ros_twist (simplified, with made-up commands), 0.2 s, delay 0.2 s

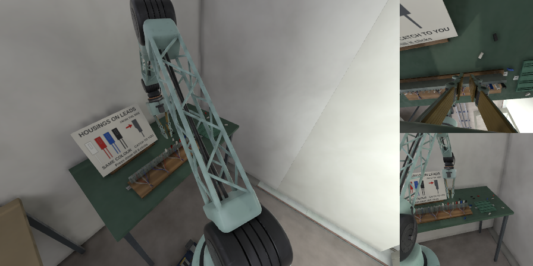R 729 -340 118, -33 5 -94, -25 -97 4, 19. Camera 34 145 820, 49 -58 -65, -76 -64 0

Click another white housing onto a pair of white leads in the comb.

twist: {linear: {x: 0.043, y: -0.089, z: -0.106}, angular: {x: -0.13, y: -0.48, z: -0.42}}
gripper: {position: 0.019}
